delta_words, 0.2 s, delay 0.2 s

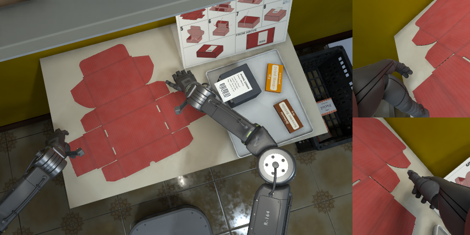R 22 1012 318, 0 100 1, -44 -1 90, 0, tips 54 81 67, 19 67 88, 4 71 93, -11 66 89, -27 58 76. L -375 995 111, 6 99 -11, 44 -13 -89, 76, tips 13 5 104, 20 -83 105, 5 -84 105, -9 -33 55, -18 -33 50. Base. Camera 1052, 0 98 21, 100 0 0

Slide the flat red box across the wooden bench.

R down 22t500500500i500500500m500500500r500500500 L right 1 down 21 close 1t500499500i500501500m500499500r500500500l500500500 B500500500
